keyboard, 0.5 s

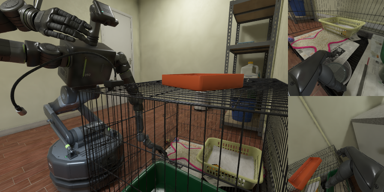R -171 -110 433, 82 46 33, 40 -6 -91, 96, tips 15 -12 123, 21 106 124, 4 106 125, -13 107 122, -28 104 102. L 105 651 901, 20 78 -60, -95 0 -32, 96, tips 16 10 123, 21 -106 124, 4 -96 125, -13 -97 121, -28 -95 107. Camera 761, 0 18 98, 100 3 0

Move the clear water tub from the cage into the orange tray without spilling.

L> r24 w1 x14
